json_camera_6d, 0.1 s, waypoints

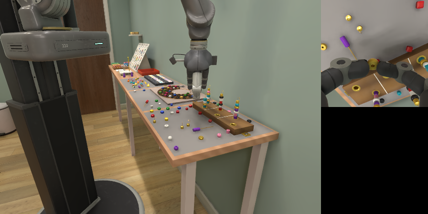R 139 -42 707, 4 92 39, 19 -39 90, 9, tips 0 -19 158, 30 111 167, 0 13 160, -30 116 164. Base. Camera 1138, -3 -93 -36
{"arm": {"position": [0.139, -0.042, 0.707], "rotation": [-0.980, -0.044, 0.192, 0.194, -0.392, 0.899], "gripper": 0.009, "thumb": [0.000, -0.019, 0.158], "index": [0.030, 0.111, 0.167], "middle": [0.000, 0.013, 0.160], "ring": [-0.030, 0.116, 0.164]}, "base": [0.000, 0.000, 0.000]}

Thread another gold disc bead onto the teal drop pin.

{"arm": {"position": [0.153, -0.072, 0.747], "rotation": [-0.994, -0.013, 0.112, 0.108, -0.394, 0.913], "gripper": 0.000, "thumb": [0.000, -0.017, 0.157], "index": [0.030, 0.111, 0.168], "middle": [0.000, 0.011, 0.158], "ring": [-0.030, 0.117, 0.164]}, "base": [0.000, 0.000, 0.001]}
